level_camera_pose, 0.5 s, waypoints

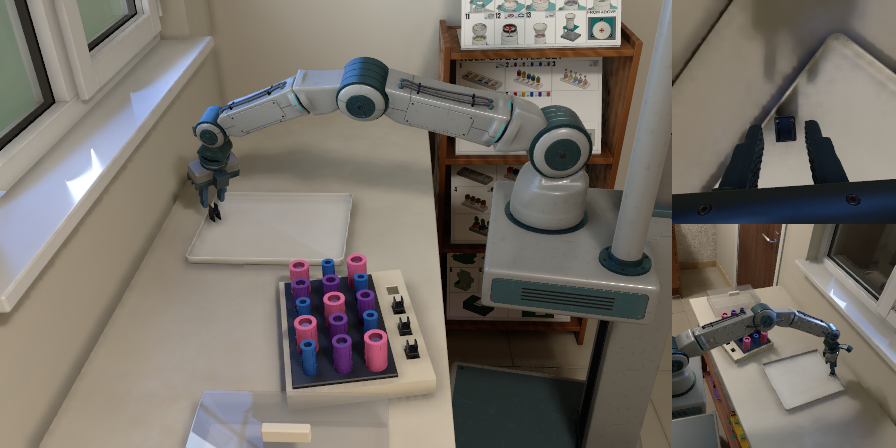R -330 778 1375, -21 94 27, 80 0 60, 33. Base. Camera 841, -2 53 85, 100 5 0
R417694594479594527580500560033 B500500500

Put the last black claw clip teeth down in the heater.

R417698594479594527580500560033
